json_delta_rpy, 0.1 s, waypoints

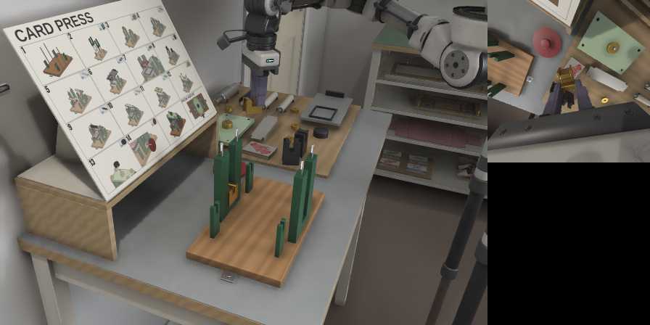R 688 126 161, 0 0 -100, 67 -74 0, 25. Base. Camera 357 1095 550, 30 -82 -48, -93 -37 4

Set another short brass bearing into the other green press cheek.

{"arm": {"position": {"x": -64.5, "y": 82.1, "z": 30.0}, "rotation": {"roll": 0.1, "pitch": 0.0, "yaw": 14.9}, "grip": 0.10}, "base": {"forward": -0.1, "left": -0.1, "turn_left": 0.0}}
